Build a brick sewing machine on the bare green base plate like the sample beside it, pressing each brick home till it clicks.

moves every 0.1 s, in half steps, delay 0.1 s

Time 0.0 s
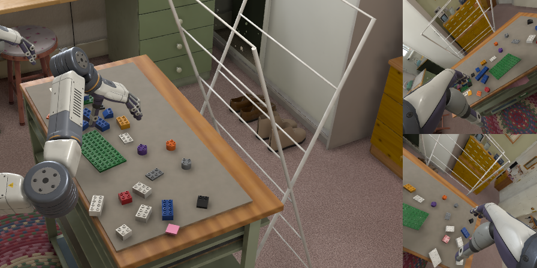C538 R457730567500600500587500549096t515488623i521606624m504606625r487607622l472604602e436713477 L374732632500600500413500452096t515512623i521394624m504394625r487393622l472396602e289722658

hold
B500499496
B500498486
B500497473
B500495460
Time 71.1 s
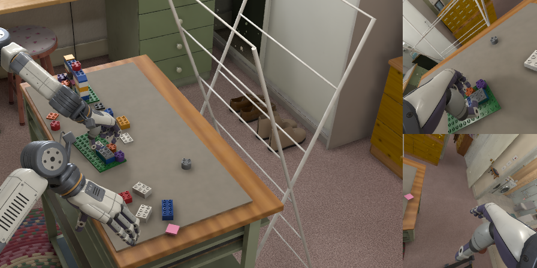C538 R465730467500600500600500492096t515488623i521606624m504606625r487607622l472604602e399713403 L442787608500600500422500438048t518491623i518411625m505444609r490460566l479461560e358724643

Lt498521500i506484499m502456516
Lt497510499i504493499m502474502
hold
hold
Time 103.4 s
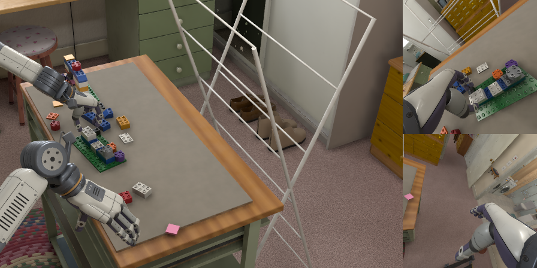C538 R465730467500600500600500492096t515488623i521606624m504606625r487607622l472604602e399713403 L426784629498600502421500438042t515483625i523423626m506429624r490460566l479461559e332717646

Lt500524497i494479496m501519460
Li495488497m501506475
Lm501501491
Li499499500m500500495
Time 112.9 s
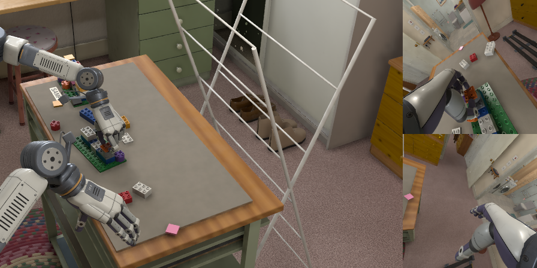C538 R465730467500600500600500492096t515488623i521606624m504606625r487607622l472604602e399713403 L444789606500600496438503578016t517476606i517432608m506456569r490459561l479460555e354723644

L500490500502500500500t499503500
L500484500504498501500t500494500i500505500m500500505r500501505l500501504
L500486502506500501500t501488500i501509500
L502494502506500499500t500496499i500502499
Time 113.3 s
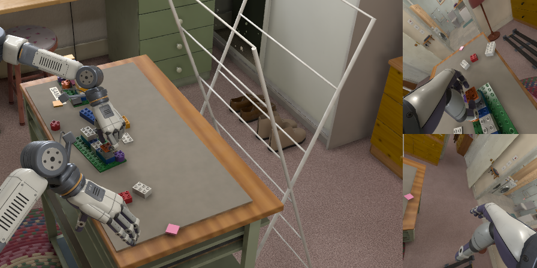C538 R465730467500600500600500492096t515488623i521606624m504606625r487607622l472604602e399713403 L444787606500600498437501578012t517473607i517434608m506457573r490460565l479461558e354722644

L502498500t501491496i502508496m500500499r500499499l500500499
L500500500502500500500t500501500i500504500m500500501r500499500l500500501
L500500500i500503502
Lt500500502i499500502r500500501
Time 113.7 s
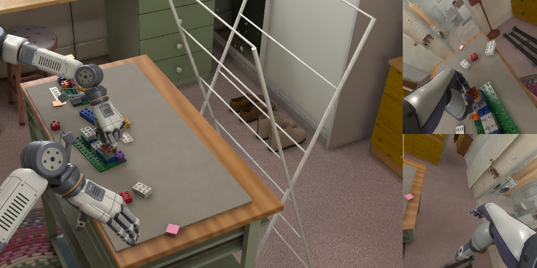C538 R465730467500600500600500492096t515488623i521606624m504606625r487607622l472604602e399713403 L444787606500600500437500578005t518468605i518440606m506457573r490459565l478461559e354722644

Lt500498500i500502500
Lt501489495i502511494m500500498r500500498l501500498
L500504500t500499500i500501500m500500501r500501500l501500500
L500510500i500497501m500500501r500500501
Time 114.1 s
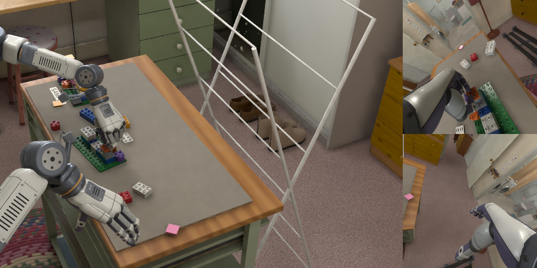C538 R465730467500600500600500492096t515488623i521606624m504606625r487607622l472604602e399713403 L444787606500600500437500578000t518463604i519445605m506457573r490460565l479461559e354722644

L500514500i499494503m500500501l500500501
L500516500i499496502
L500520500
L500524500i499496502
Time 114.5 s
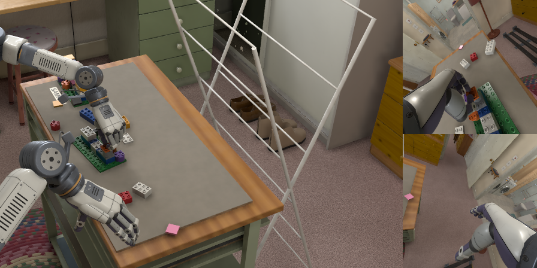C538 R465730467500600500600500492096t515488623i521606624m504606625r487607622l472604602e399713403 L445788606501600500437500578001t517465605i519442606m506457574r490459566l479461560e354722644

L500520502t500503502i499496503
Lt500503503i499495504
Li499494505
Lt500503504i498494505
Li498493505
Lt500504504i498493505
Lt500504504i498492505
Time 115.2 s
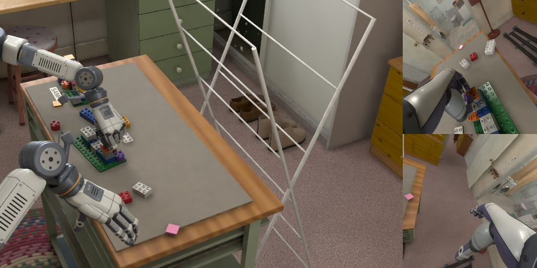C538 R465730467500600500600500492096t515488623i521606624m504606625r487607622l472604602e399713403 L445788606501600500437501578001t517465606i518441606m506457574r490459566l479461560e354723644

Li498492506
Lt500505504i498491506
L500514502t500510505i497486505
L500506502t500511505i497485505
L500494500t500511504i498488504
L500480498i501503498
L512476481500494500500i502508497
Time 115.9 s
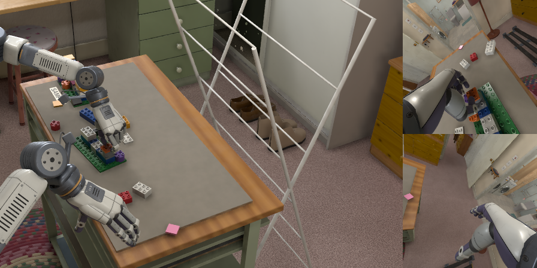C538 R466731467500600500600500492096t515488623i521606624m504606625r487607622l472604602e399713403 L445787606500600500437500578017t518474609i516427611m506457574r490459566l479461560e354722644

L537482450500486500500t500497498i501507497
L558496423500480500500t499505498i499493498e563500484
L570506408500478500500e580500476
L573512404500476500500t499505498
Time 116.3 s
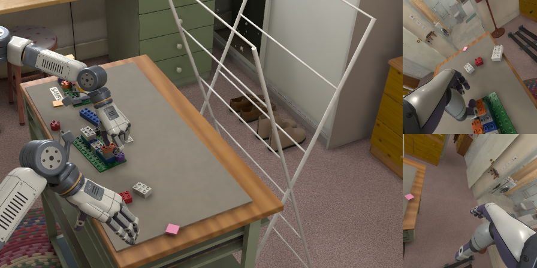C538 R465730467500600500600500492096t515488623i521606624m504606625r487607622l472604602e399713403 L451784598500600500431500573016t517476609i517433608m506457574r490459566l479461560e360723643

L571512404500474498500
L568510406500474498500
L571512404500476498500
L573514404500476500500e588500441
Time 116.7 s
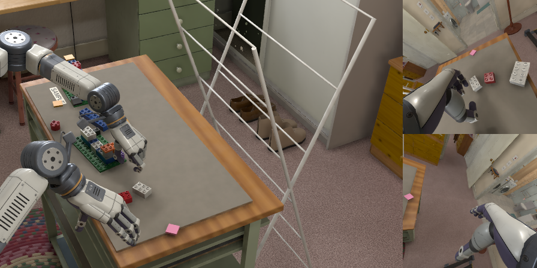C538 R465730467500600500600500492096t515488623i521606624m504606625r487607622l472604602e399713403 L465787579500600501420500560025t516481607i516425607m506457574r490459566l479461560e378723635

L570514406500474500500e587500432
L570512406500474500500e584502424
L568512408500476498500e581506418
L568512408498476498500
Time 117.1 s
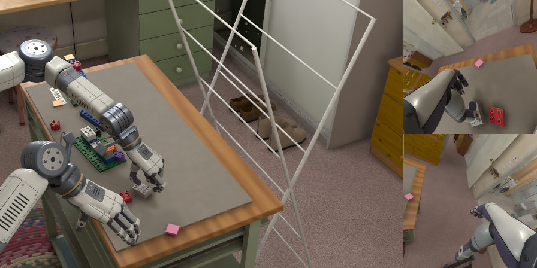C538 R465730467500600500600500492096t515488623i521606624m504606625r487607622l472604602e399713403 L480789560499600501411499546025t516481607i516425607m506457574r490459566l479461560e396724622

L566514412500476498500
L561512419500478500500
L549516434500482500500
L534518456500488498500
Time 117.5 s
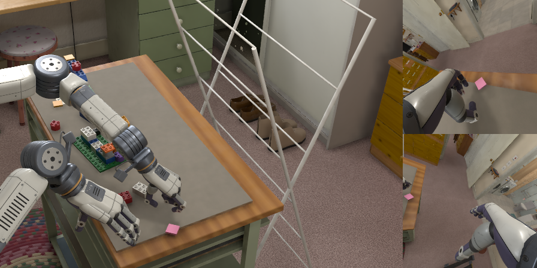C538 R465730467500600500600500492096t515488623i521606624m504606625r487607622l472604602e399713403 L493792542500600500405500531025t516481607i516425607m506457574r490459566l479461560e410726604

L517520480500494498500
L505518495
hold
hold
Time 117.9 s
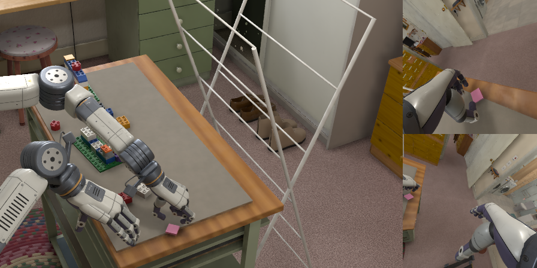C538 R465730467500600500600500492096t515488623i521606624m504606625r487607622l472604602e399713403 L498796536500600500403500526025t516481607i516425607m506457574r490459566l479461560e413729596

hold
hold
L500500500
hold
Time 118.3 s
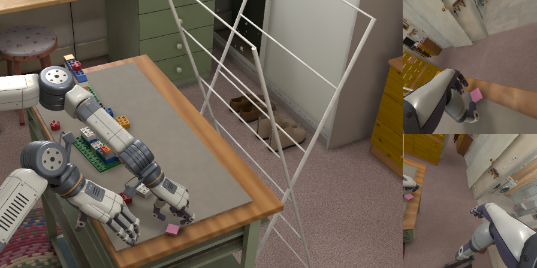C538 R465730467500600500600500492096t515488623i521606624m504606625r487607622l472604602e399713403 L498796536500600500403500526025t516481607i516425607m506457574r490459566l479461560e413729596

hold
L500508500
L500518500
L498528500e503508494
L498532498e503508492
L500526498
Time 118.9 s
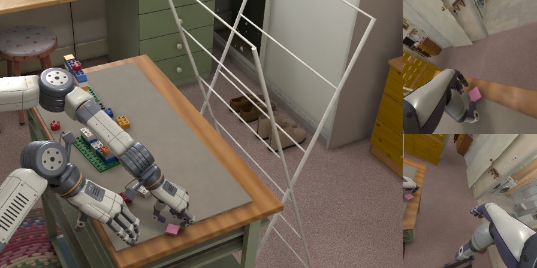C538 R465730467500600500600500492096t515488623i521606624m504606625r487607622l472604602e399713403 L497800536500600500403500526025t516481607i516425607m506457574r490459566l479461560e414730595

L500518500t500495500i500505500
L500512502
L500508502i501505500
Li501505500
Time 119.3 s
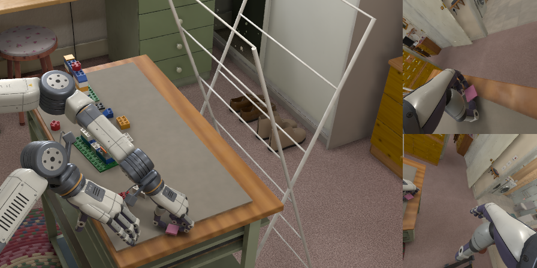C538 R465730467500600500600500492096t515488623i521606624m504606625r487607622l472604602e399713403 L497803536500600500403500526020t516478607i517429608m506457574r490459566l479461560e414732595

Li500505500
Lt500498500i500505500
Lt500501499i500501499
Lt500499499i500501499m500500498r500500497l500500498
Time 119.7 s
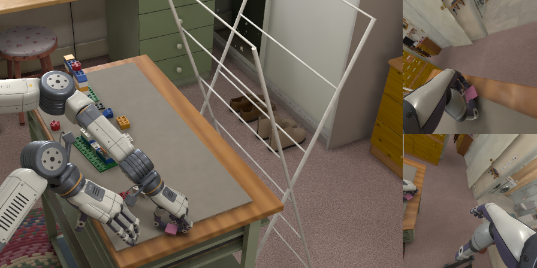C538 R465730467500600500600500492096t515488623i521606624m504606625r487607622l472604602e399713403 L497803536500600500403500526017t517476607i517433608m506457574r490459566l479461560e414732595

Lt500498499i500503499m500500497l500500497
Lt500497500m500500497
Lm500500497r500500497l500499498
Lm500500497l500499498
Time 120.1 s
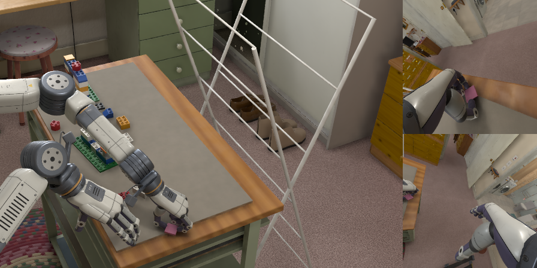C538 R465730467500600500600500492096t515488623i521606624m504606625r487607622l472604602e399713403 L497803536500600500403500526016t517476606i517433608m506457571r491460563l479461557e414732595

hold
hold
L502486500
L498470504
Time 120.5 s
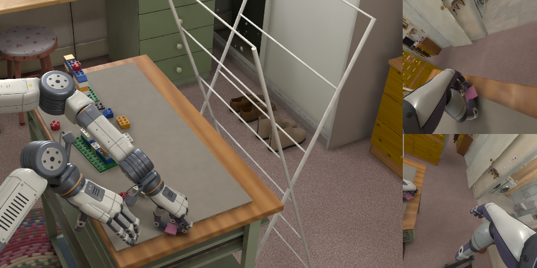C538 R465730467500600500600500492096t515488623i521606624m504606625r487607622l472604602e399713403 L497803536500600500403500526015t517475607i517433608m506457569r491459561l478460555e414732595

L485454520500494500500
L466450544500486500500
L449460568500478500500
L437474585500472500500e449476584
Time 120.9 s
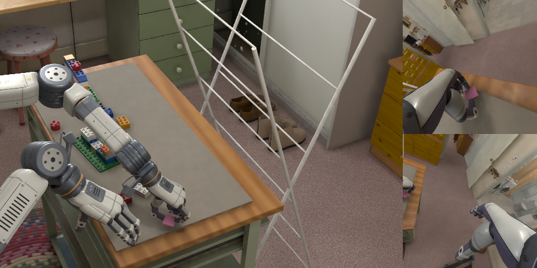C538 R465730467500600500600500492096t515488623i521606624m504606625r487607622l472604602e399713403 L493795542500600501402500520015t517475607i517433608m506457569r491460561l478460555e409727605

L430486594500468500500e443482583
L427486596500468502500e435486582
L428488594500468502500e434488574
L430486594500468502500
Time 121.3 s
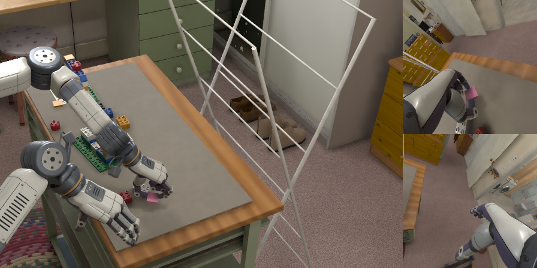C538 R465730467500600500600500492096t515488623i521606624m504606625r487607622l472604602e399713403 L481792558501600500400501501015t517475607i517433608m506457569r491460561l478460555e400724617

L430488594500470502500
L430488594500470502500
L430488594500468500500
L430488594500468500500
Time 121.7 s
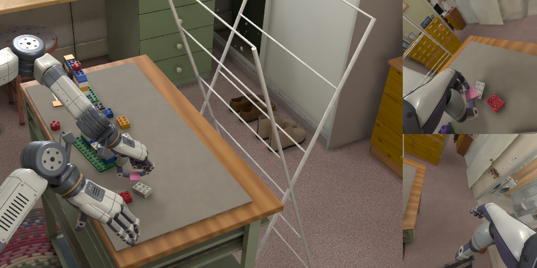C538 R465730467500600500600500492096t515488623i521606624m504606625r487607622l472604602e399713403 L466789577500600500402500480015t517475607i517433608m506457569r491460561l478460555e385723631

L430486594500470502500
L430486594502470502500
L430486592502468502500
L430488592500468500500
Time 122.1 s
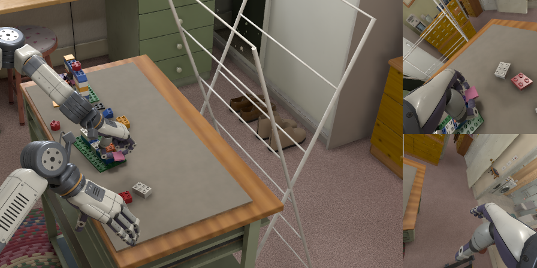C538 R465730467500600500600500492096t515488623i521606624m504606625r487607622l472604602e399713403 L452786596500600500409500459015t517475607i517433608m506457569r491460561l478460555e367722640

L432492590500470500500
L437502583500474500500
L458524557500482502500
L480546528500490502500
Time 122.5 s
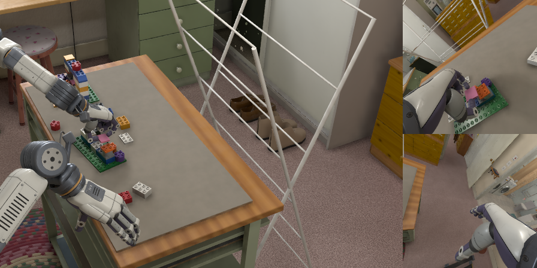C538 R465730467500600500600500492096t515488623i521606624m504606625r487607622l472604602e399713403 L438784613501600500419500441015t517475607i517433608m506457569r491460561l478460555e350722645

L495546507
L500534500
L500516498
hold
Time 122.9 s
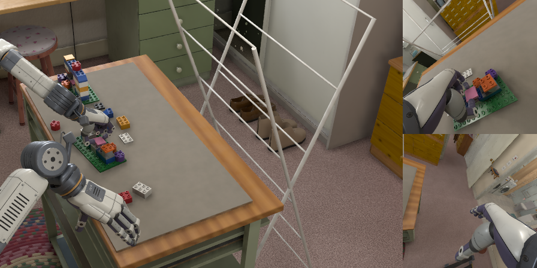C538 R466731467500600500600500492096t515488623i521606624m504606625r487607622l472604602e399713403 L436792617500600500422500437015t517475607i517433608m506457569r491460561l478460555e348722645

hold
hold
hold
hold
hold
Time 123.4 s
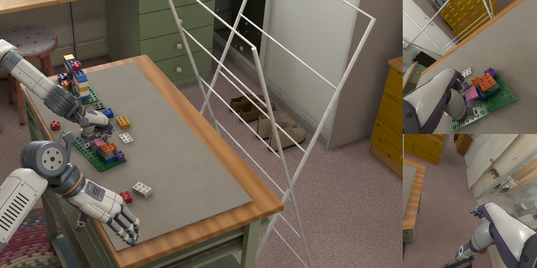C538 R465730467500600500600500492096t515488623i521606624m504606625r487607622l472604602e399713403 L436793617500600500422500437015t517475607i517433608m506457569r491460561l478460555e348722645

L500506498501504492500
L501514496500506486500
L501514496500504488500
hold
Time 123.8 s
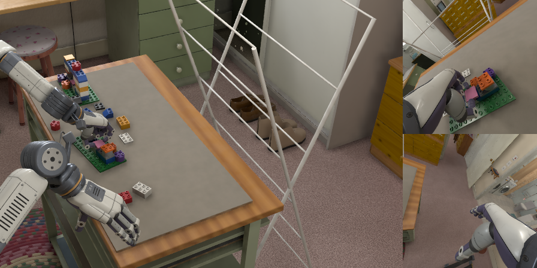C538 R465730467500600500600500492096t515488623i521606624m504606625r487607622l472604602e399713403 L436795616506600500421505439015t517475607i517433608m506457569r491460561l478460555e347722645

L502504500
hold
L500504500
L500504500
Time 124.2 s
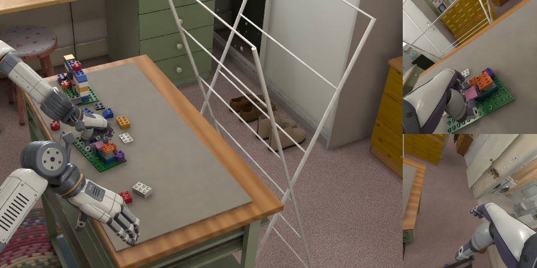C538 R465730467500600500600500492096t515488623i521606624m504606625r487607622l472604602e399713403 L436795616507600500421505439015t517475607i517433608m506457569r491460561l478460555e347722645

L500504500
L500504500
hold
hold
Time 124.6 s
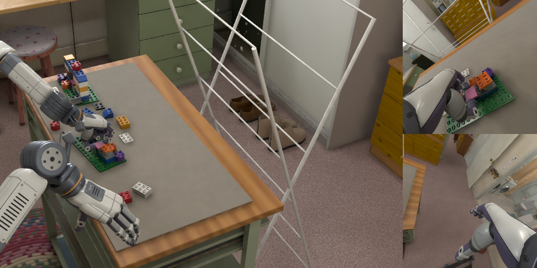C538 R465730467500600500600500492096t515488623i521606624m504606625r487607622l472604602e399713403 L436796616507600500421506439015t517475607i517433608m506457569r491460561l478460555e347722645

hold
L500500500i500502499
Lt500500501i500501500
L500498500t500502500i500498500
Lt499505500i499496500
L500492500
L502486500500500502500t500502500i500497500m500500501r500500501l500500501
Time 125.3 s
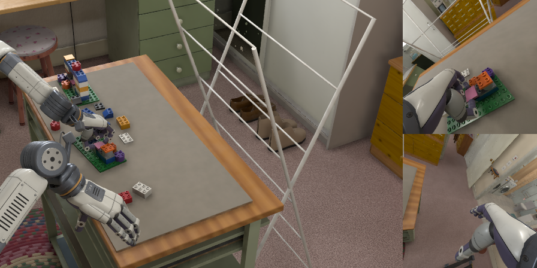C538 R465730467500600500600500492096t515488623i521606624m504606625r487607622l472604602e399713403 L436795616507600500421505439018t516477607i517431608m506457569r491460561l478460555e347722645

L502488498499500506500i500498500m500500503r500500502l500500502
L502494496501500510500t501494500i501506500m500500506r499500505l500501504
L501500496501500510500t501488500i501511500
L502500496501500506500t501494498i501506498m500500501r500500501l501501501
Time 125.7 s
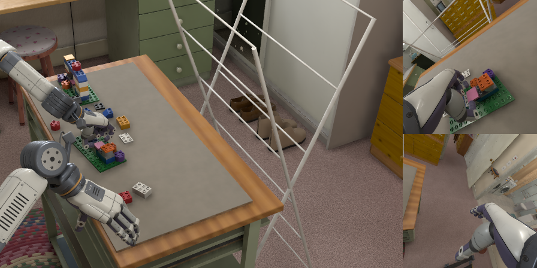C538 R465730467500600500600500492096t515488623i521606624m504606625r487607622l472604602e399713403 L436793616503600500421502439020t516478607i517429608m506457572r490460564l478460557e348722645

Lt500499500i500504500m500500501r500500501l501500501
L500500500500500502500t500497499i500503499
Lt501494497i502511495m500500498r500500499l500500499
Lt500499500i500502500m500499500r500501500l499500500
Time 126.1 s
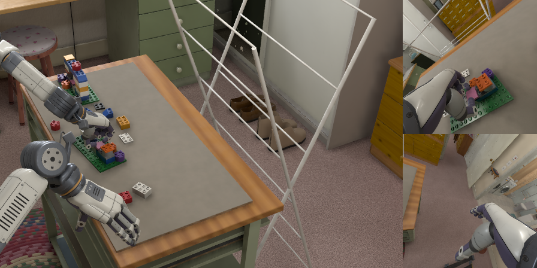C538 R465730467500600500600500492096t515488623i521606624m504606625r487607622l472604602e399713403 L436794615500600500421500439009t517471606i518437608m506457574r490460566l479461560e349722645

Lt500499500i500501501r500501500l501500500
Lt501491497i501506498m500500499r500500499l500500499
L500504500t500498501i499498501m500500501r500499500l501500500
L500510500
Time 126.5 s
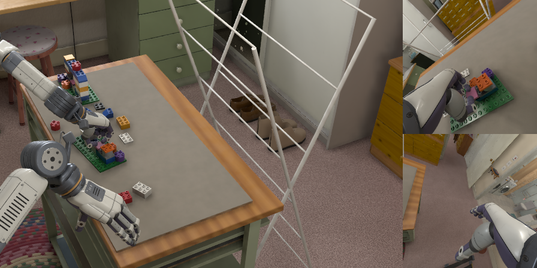C538 R465730467500600500600500492096t515488623i521606624m504606625r487607622l472604602e399713403 L436794616500600500421500439000t518463604i519445605m507456573r490460565l479461559e349722645

L500514500i499494503l500500501
L500516500
L498518500
L498520500t500502501
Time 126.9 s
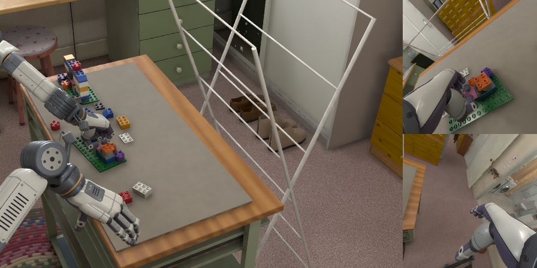C538 R465730467500600500600500492096t515488623i521606624m504606625r487607622l472604602e399713403 L436795615500600500421500439002t517465605i518441607m507456575r490460566l479461559e350723645

L500518502
Lt500503502i499498502
hold
Li499497503
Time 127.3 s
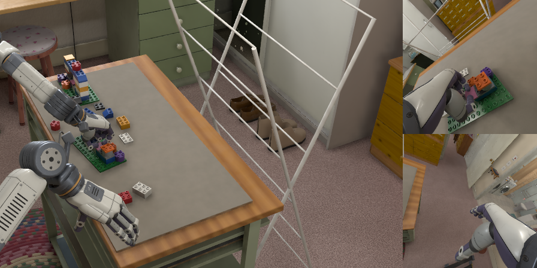C538 R465730467500600500600500492096t515488623i521606624m504606625r487607622l472604602e399713403 L436796616501600500421501439002t517466605i518441606m507456575r490460566l478461560e350723645

Lt501502503
Lt501503503
Li499496504
hold
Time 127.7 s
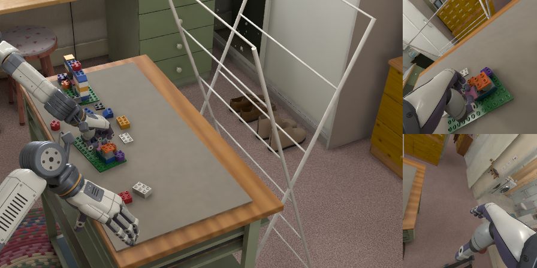C538 R465730467500600500600500492096t515488623i521606624m504606625r487607622l472604602e399713403 L436796616501600500421501439002t517466606i518441607m507456575r490460566l478461560e350723645

Lt501503503
L498510500t501508504i498490504
L498502500t501509504i498489504
L500490502t501510503i498489503
L500480502t500507501
L498466516502502500500t500502499i500499499
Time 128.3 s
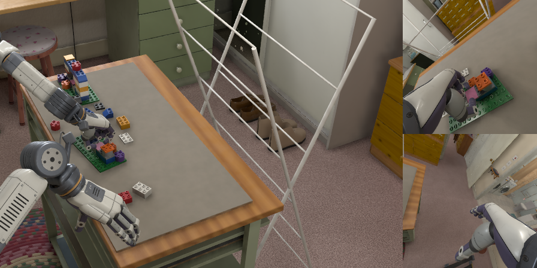C538 R465730467500600500600500492096t515488623i521606624m504606625r487607622l472604602e399713403 L436794616500600500421500439016t518474609i517431610m507456575r490460566l478461560e349723645

L493456539504504502500t499497498i501504498
L489462569505506505500t498506499i500495497
L486482593507510505500e443498505
Re502504502 L485500605507512505500t499506499e443502503
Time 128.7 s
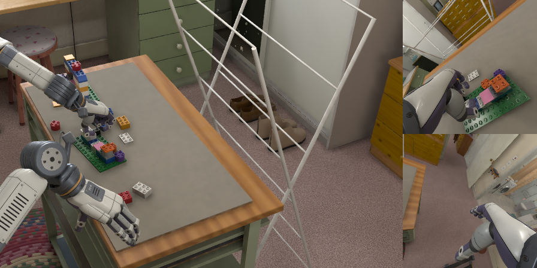C538 R465730467500600500600500492096t515488623i521606624m504606625r487607622l472604602e399713403 L435787625498600503419500442020t517477608i517429608m507456575r490460566l478461560e343721646

L484508609507512505500e449502502
Re500500498 L484506611509510505500e460500499
L482508609509510505500
L484506609510512503500
